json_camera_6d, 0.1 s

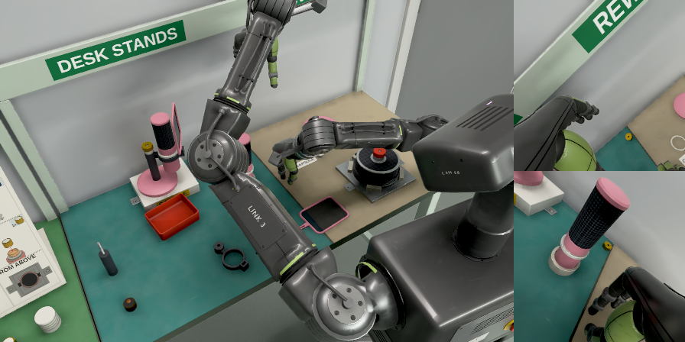R 75 10 1128, 5 71 70, -52 -58 63, 24, tips 15 26 124, 21 50 126, 4 79 125, -12 79 122, -27 83 111. L 15 -231 984, 4 71 71, 38 64 -67, 96, tips 15 12 123, 21 -106 124, 4 -106 125, -13 -107 122, -28 -104 102. Base. Camera 1647, -4 -71 -71
{"right": {"position": [0.075, 0.010, 1.128], "rotation": [-0.851, 0.398, -0.342, -0.522, -0.579, 0.626], "gripper": 0.024, "thumb": [0.015, 0.026, 0.124], "index": [0.021, 0.050, 0.126], "middle": [0.004, 0.079, 0.125], "ring": [-0.012, 0.079, 0.122], "little": [-0.027, 0.083, 0.111]}, "left": {"position": [0.015, -0.231, 0.984], "rotation": [0.924, -0.297, 0.240, 0.379, 0.641, -0.667], "gripper": 0.096, "thumb": [0.015, 0.012, 0.123], "index": [0.021, -0.106, 0.124], "middle": [0.004, -0.106, 0.125], "ring": [-0.013, -0.107, 0.122], "little": [-0.028, -0.104, 0.102]}, "base": [0.000, 0.000, 0.000]}

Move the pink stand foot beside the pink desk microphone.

{"right": {"position": [0.075, 0.010, 1.128], "rotation": [-0.851, 0.398, -0.342, -0.522, -0.579, 0.626], "gripper": 0.019, "thumb": [0.015, 0.028, 0.124], "index": [0.021, 0.050, 0.126], "middle": [0.004, 0.074, 0.125], "ring": [-0.012, 0.074, 0.122], "little": [-0.028, 0.086, 0.109]}, "left": {"position": [0.015, -0.231, 0.984], "rotation": [0.924, -0.296, 0.240, 0.379, 0.642, -0.667], "gripper": 0.096, "thumb": [0.015, 0.012, 0.123], "index": [0.021, -0.106, 0.124], "middle": [0.004, -0.106, 0.125], "ring": [-0.013, -0.107, 0.122], "little": [-0.028, -0.104, 0.102]}, "base": [0.000, 0.000, 0.000]}
